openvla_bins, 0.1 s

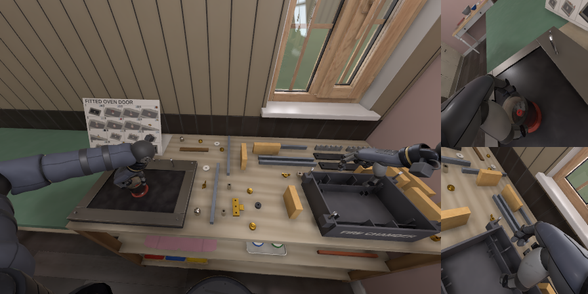R 463 97 509, 0 74 67, -45 -60 67, 63, tips 15 8 124, 23 86 126, 6 86 125, -10 40 66, -21 39 60. L -355 151 612, 0 74 67, 100 -3 3, 52, tips 15 -12 124, 24 -79 126, 6 -79 125, -10 -43 56, -22 -42 51. Base. Head 8 42. Camera 599, 0 -74 -67

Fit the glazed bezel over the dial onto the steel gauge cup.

128 128 128 128 128 128 168 128 128 128 128 128 128 128 128 128 128 128 128 128 128 128 128 129 127 128 128 128 99 128 128 128 128 128 128 128 128 128 128 128 128 128 128 128 128 128 128 128 128
